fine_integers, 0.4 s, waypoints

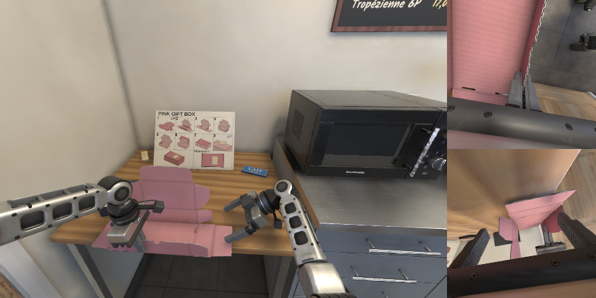R 530 -134 43, 17 80 -58, -98 21 0, 110. L 516 128 30, -3 -12 -99, -95 30 -1, 1. Base. Camera 129 -21 521, 87 -21 -45, -23 -97 0
53017,-13413,4347,-14439,17775,7441,10999,51609,12783,3022,18048,-24548,1153,142,0,0,0

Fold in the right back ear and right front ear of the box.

53996,-11217,3061,-14263,17877,7354,10999,51518,12793,2628,18176,-24483,970,0,-17,7,0
